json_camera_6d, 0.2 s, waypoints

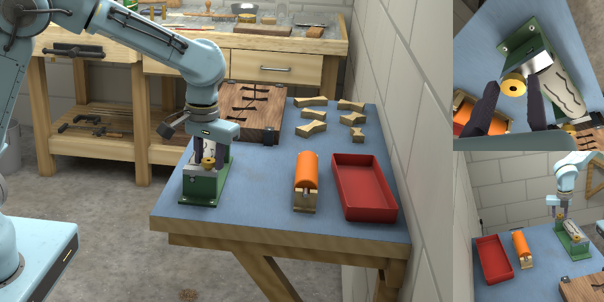R -51 13 1121, -3 91 42, -84 -25 48, 38. Camera 571, 3 -91 -42
{"arm": {"position": [-0.051, 0.013, 1.121], "rotation": [-0.539, 0.343, -0.770, -0.842, -0.251, 0.477], "gripper": 0.038}}

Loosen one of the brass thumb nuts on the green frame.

{"arm": {"position": [-0.045, 0.011, 1.127], "rotation": [-0.843, 0.198, -0.499, -0.536, -0.372, 0.758], "gripper": 0.038}}
